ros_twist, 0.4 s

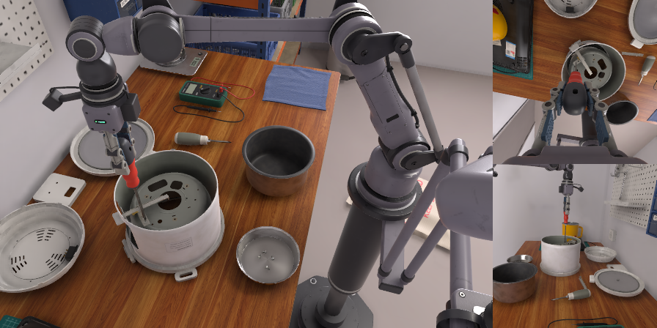R 505 230 340, 0 3 -100, 21 -98 -3, 33. Camera 162 634 868, 18 -64 -75, -96 -27 0

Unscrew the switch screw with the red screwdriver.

twist: {linear: {x: -0.005, y: -0.003, z: 0.002}, angular: {x: 0.00, y: 0.00, z: 0.00}}
gripper: {position: 0.000}
